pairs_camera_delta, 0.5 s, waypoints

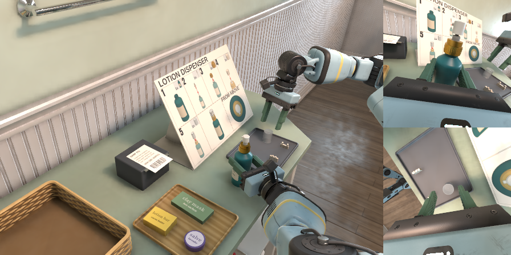R 273 -18 1097, -22 89 40, -63 -44 64, 53. L 143 90 928, -48 -50 73, 88 -25 41, 50. Base. Camera 664, 2 -84 -55

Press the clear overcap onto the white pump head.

R: position x=-2 y=+25 z=+17 grip=-8 | L: position x=+0 y=+1 z=+1 rotation rx=+0.1 ry=+0.0 rz=-0.1 grip=-9 | base forward=+0 left=+0 turn_left=+0.0
